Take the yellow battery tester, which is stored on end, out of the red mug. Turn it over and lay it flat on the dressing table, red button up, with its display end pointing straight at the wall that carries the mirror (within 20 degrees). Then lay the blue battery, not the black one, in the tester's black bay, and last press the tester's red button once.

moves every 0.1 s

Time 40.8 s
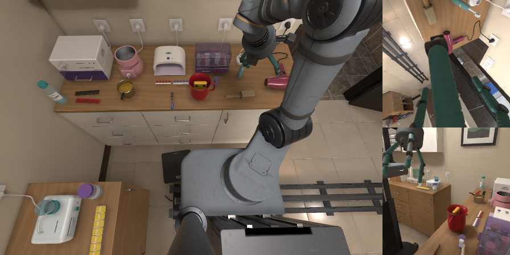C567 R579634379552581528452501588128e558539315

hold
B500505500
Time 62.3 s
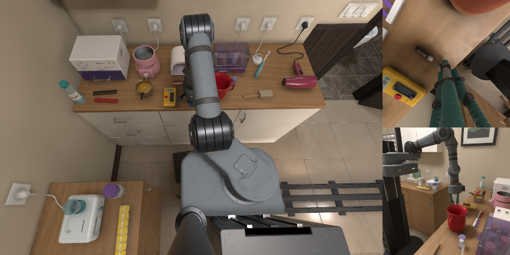C567 R503717382500600509600501492022e505586360

R494472502498500500500
R491478505497499500500
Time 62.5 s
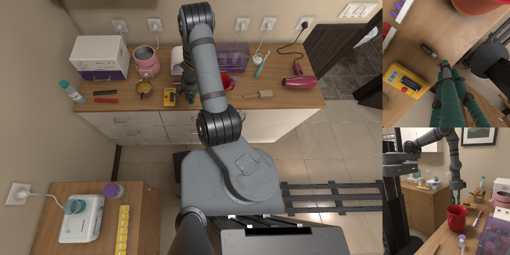C567 R501710383501600508600500492022e505580362

R484488505495498500500
R478495504493497501500
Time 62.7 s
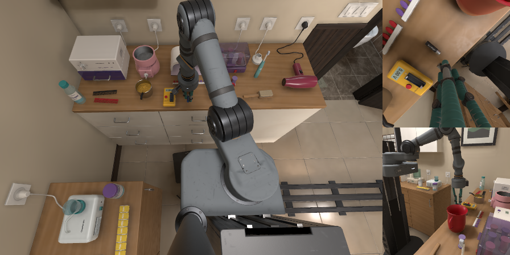C567 R497707384502600504600499494022e504578362

R473497505493497502500
R467497511493497502500
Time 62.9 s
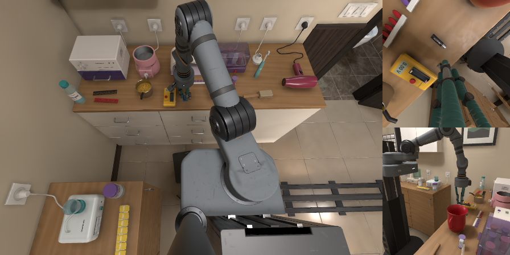C567 R491707386501600499600499496022e503579362

R460497515491496501500
R459498514491496501500
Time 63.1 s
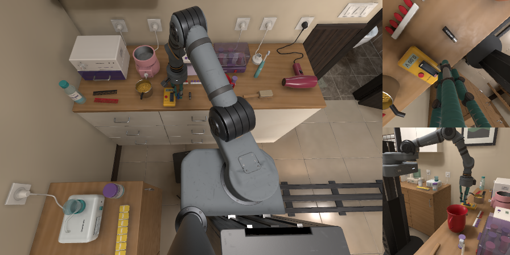C567 R482706389501600491600499499022e499584363

R465500513493497501500
R476504509495498502500
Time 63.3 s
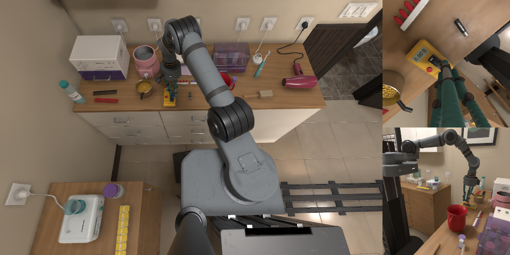C567 R476706392501599486600499501022e496591363

R487508505
R495507503500500501500
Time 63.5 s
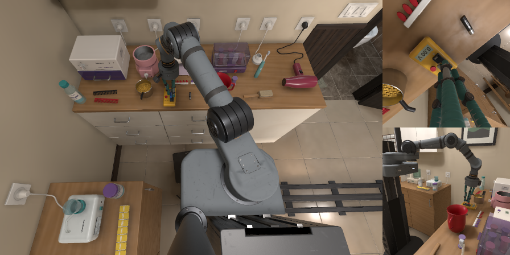C567 R473708392500599484600500502022e495596364

R499503501500500500500
hold
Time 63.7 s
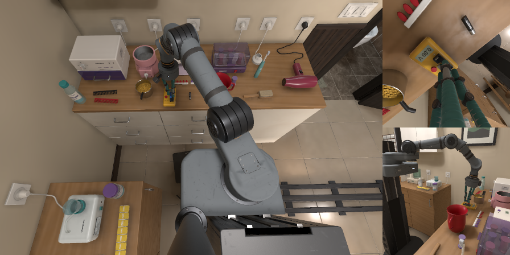C567 R473708393500599484600500502022e494597364

hold
R501504500
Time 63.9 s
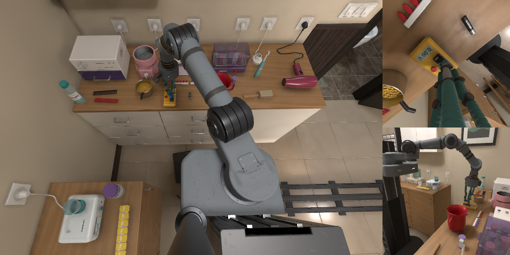C567 R473708393500599484600500502022e494597364

R502508499
R502510499
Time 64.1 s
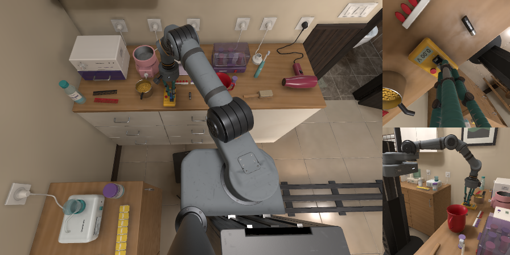C567 R474711392500599484600500502022e494599364

R501510500501500500500
R500508502503500500500
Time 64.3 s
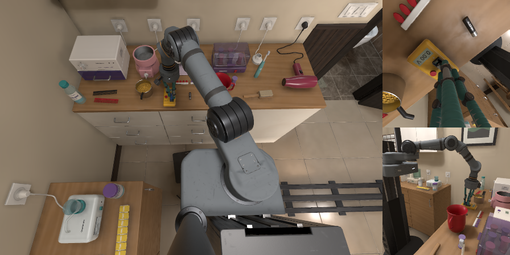C567 R474712392500599485600500502022e494600365

R500505502506500500500
R500504502508500500500
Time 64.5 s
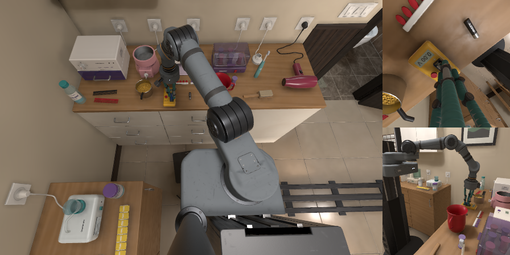C567 R474714393500600490600500502022e494599364

R500502500508500500500
R500502499508500500500
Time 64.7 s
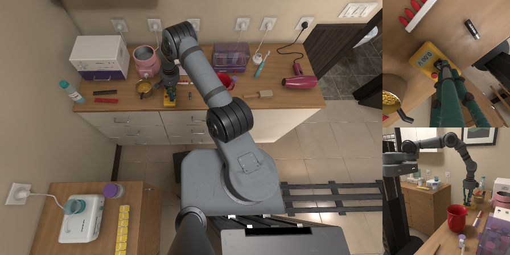C567 R474714393499600495600501502022e493595363

R500502499507500500512
hold
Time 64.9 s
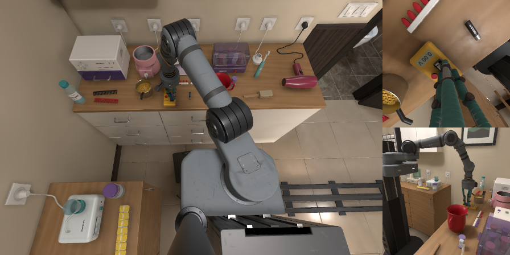C567 R474714393499600502600501502026e492592362

hold
hold
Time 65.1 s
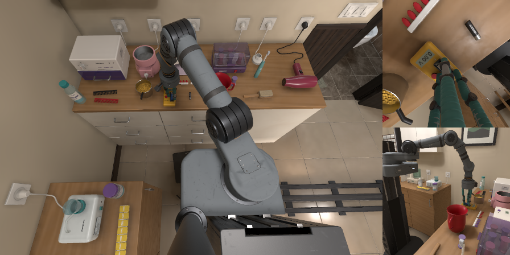C567 R474714393499600502600501502034e492592362

hold
hold
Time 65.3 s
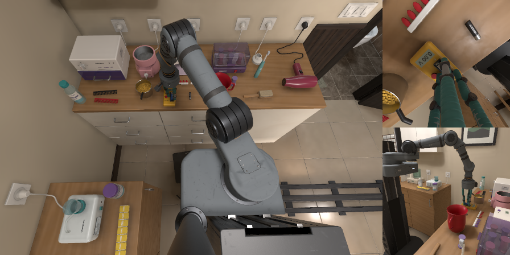C567 R474714393499600501600501502034e492592362

R500495499
R500490499
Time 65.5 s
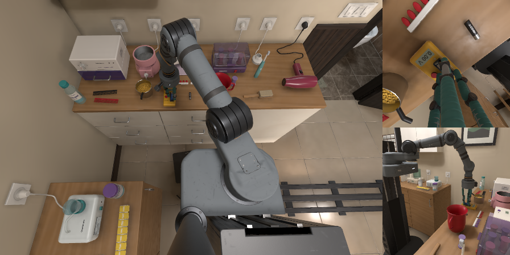C567 R474713392499600501600501502034e492592362

R500488500499500500500
R501490500
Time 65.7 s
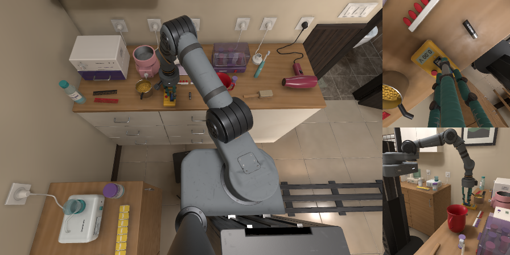C567 R474711392499600501600501502034e492590361

R500494501
hold
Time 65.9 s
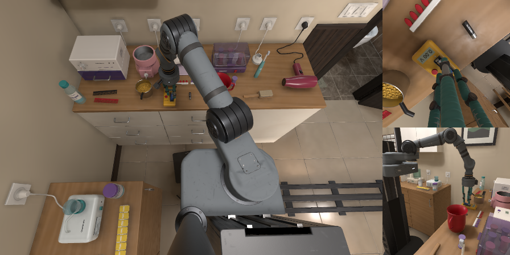C567 R474709393499600501600501502034e492589361

hold
R500500500500500500466
hold
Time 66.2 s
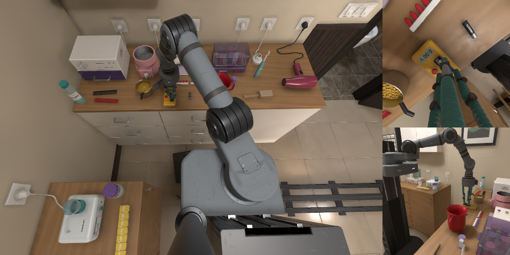C567 R474709393499600500600501502031e493589361

hold
hold
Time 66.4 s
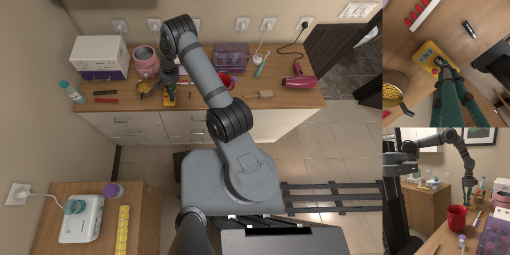C567 R474709393499600500600501502020e493589361

hold
hold
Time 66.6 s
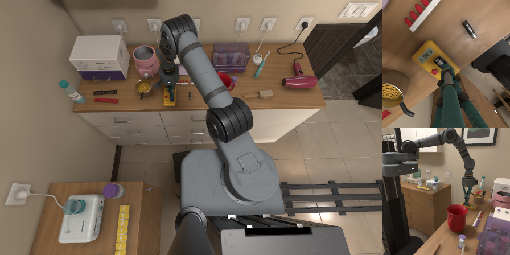C567 R474709393499600500600501502002e493589361

hold
hold
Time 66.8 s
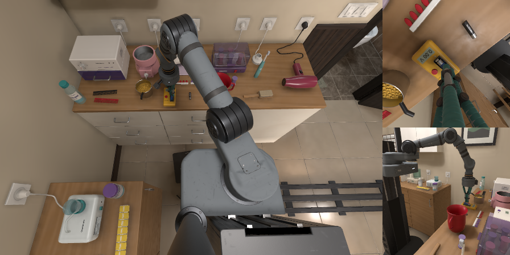C567 R474709393499600500600501502002e493589361

R499501500
R496505499
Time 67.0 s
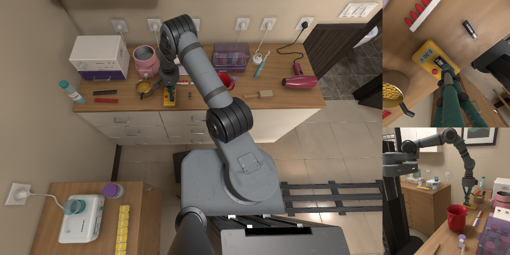C567 R474710393499600500600501502002e492589361

R494508499
R495509500
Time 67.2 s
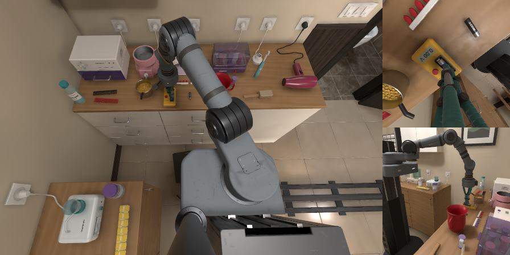C567 R472712392500600500600500502002e491591361

R498508500
R501505500500500500500
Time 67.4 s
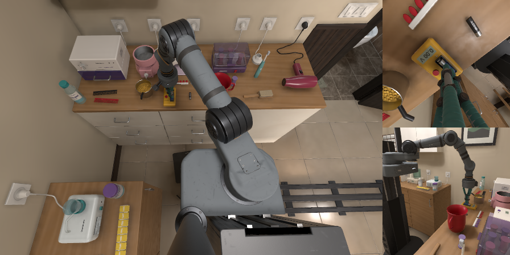C567 R472713392500600500600500502002e491592361

hold
hold
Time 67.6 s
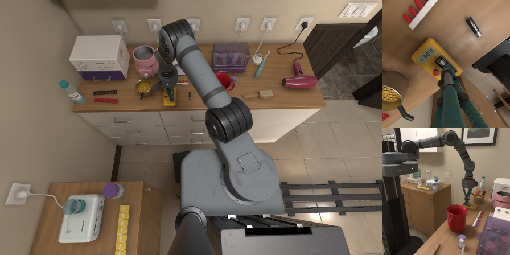C567 R472713392500600500600500502002e491592362

hold
R499495501
R497489502501502501500
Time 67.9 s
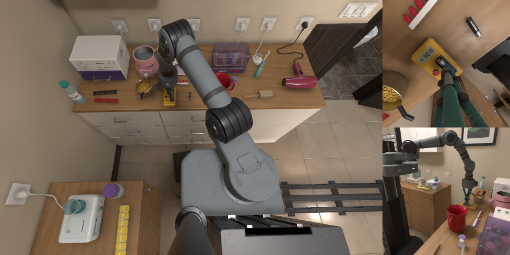C567 R472712392500600500600500502002e491592361

R492489503504506502500
R488495504507510503500
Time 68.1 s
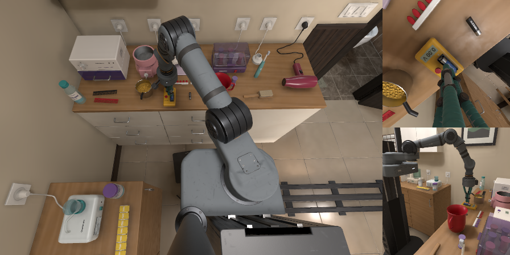C567 R471710393499600502600501499002e491589360

R485498507510512504500
R484500507510512504500
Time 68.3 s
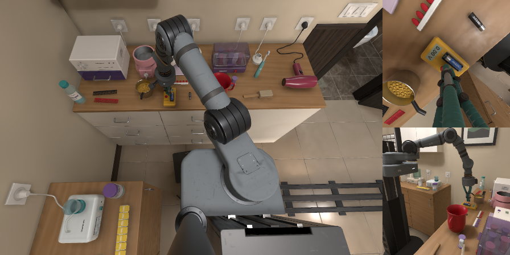C567 R467710395496599510599506489002e488588359

R488504506507509503500
R493507503504505502500
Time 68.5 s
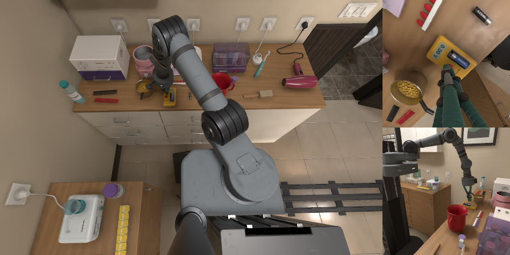C567 R464710396494599516598509482002e486588357

R497505502
hold
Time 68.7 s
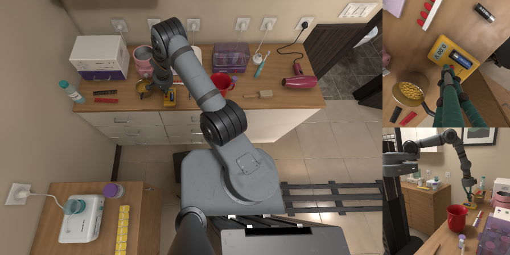C567 R464711396494598518598510481002e485588357

hold
hold
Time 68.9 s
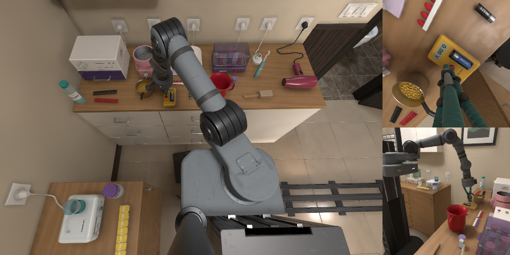C567 R463711396494598518598510481002e485589357

R498505500
R498510501
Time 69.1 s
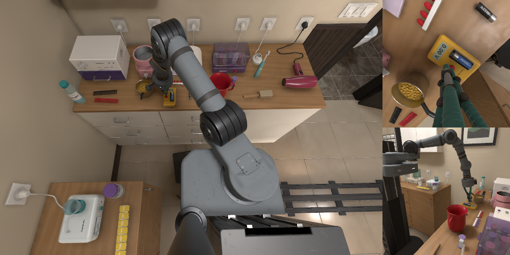C567 R463713396494598518598510481002e485589357

R498510501
R499508501
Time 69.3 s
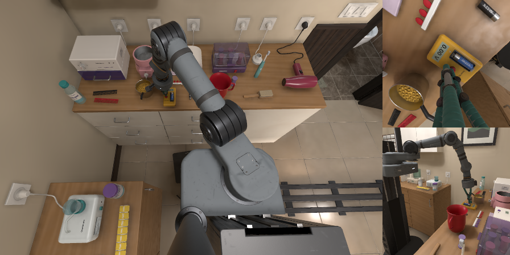C567 R463715396494598518598510481002e484592357

R500507500
R501506500
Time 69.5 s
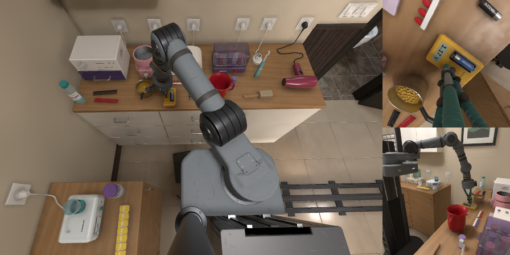C567 R463716397493598518598510481002e484593358

R501504500
hold
hold
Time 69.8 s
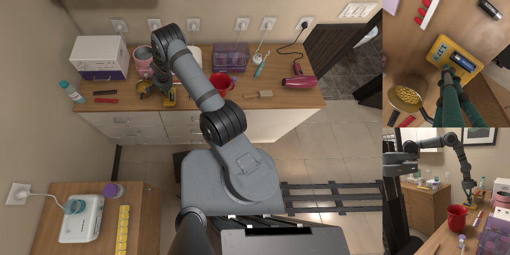C567 R463716397493598518598510481002e484593358

R501493500
R501482500500500500540
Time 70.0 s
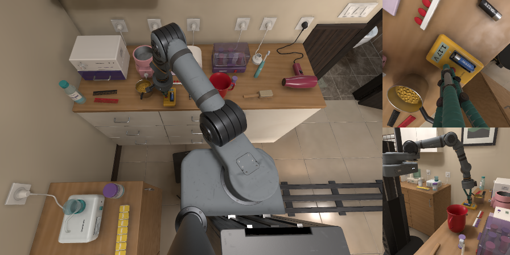C567 R463715396493598518598510481002e484592358

R500473500500500500540
R500471498500500500540
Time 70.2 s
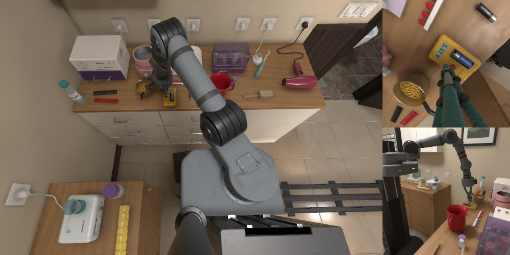C567 R463710396493598518598510481006e485587356

R501468497500500500540
R501466496500500499540
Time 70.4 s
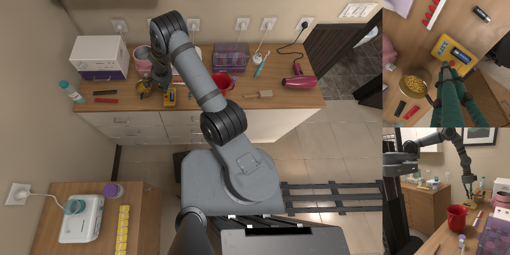C567 R463703396493598519598511481022e486581355

R501464495499500499540
R501464495499500500539
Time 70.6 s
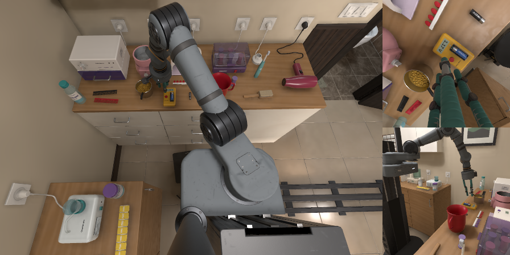C567 R463695395494598519598510481040e488575352

R502464495e506473484
R502465495e505475483
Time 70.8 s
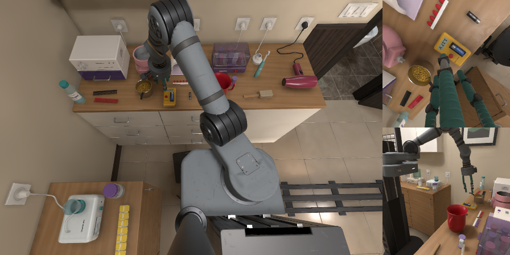C567 R464687394493598518598511481058e489568348

R500469494e506479486
R501475496
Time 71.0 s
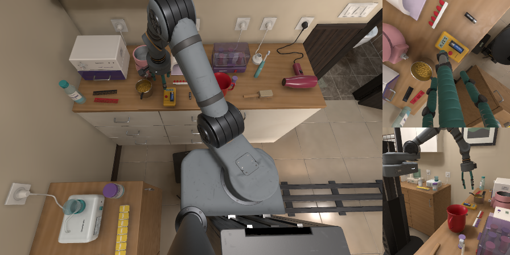C567 R464679393493598518598510481069e491563346

R502486499
hold
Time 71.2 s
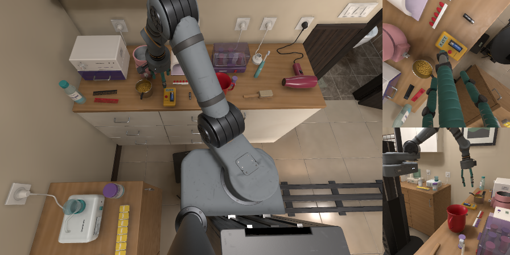C567 R464676392493598518598510481069e492561344

hold
hold
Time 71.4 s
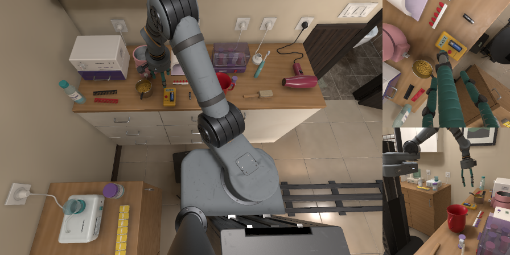C567 R464676392494598518598510481069e492561344

hold
hold
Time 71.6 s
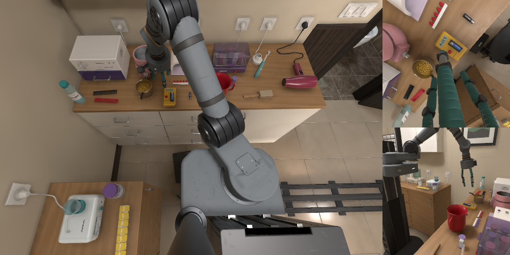C567 R464676392494598518598510481069e492561344

hold
hold
